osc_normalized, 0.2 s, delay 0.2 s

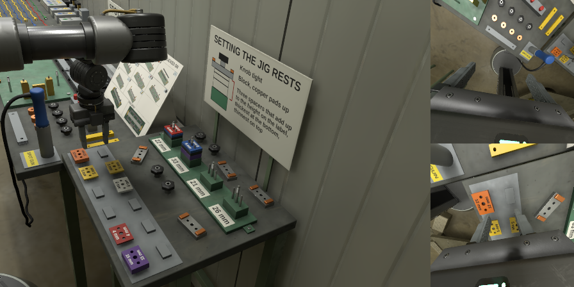R 428 -213 70, 0 0 -100, 94 -34 0, 50. L 352 160 349, 0 0 -100, 0 -100 0, 110. Base. Camera -126 -1008 683, 70 48 -53, 61 -79 10

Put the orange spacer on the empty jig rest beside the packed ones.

[-0.041, 0.048, -0.018, 0.000, 0.000, 0.000, 0.09, 0.000, 0.000, 0.000, 0.000, 0.000, 0.000, -1.00, 0.000, 0.000, 0.000]
